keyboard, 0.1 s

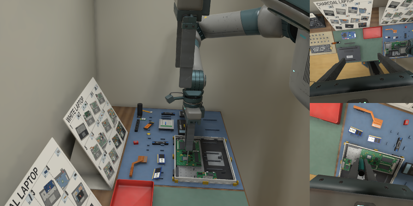R 146 639 1114, 0 100 0, -7 0 100, 19. L 68 223 714, 0 100 0, 0 0 100, 128. Base. Camera 736, 1 39 92, 100 -3 0

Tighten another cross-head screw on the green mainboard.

R> q11 x18
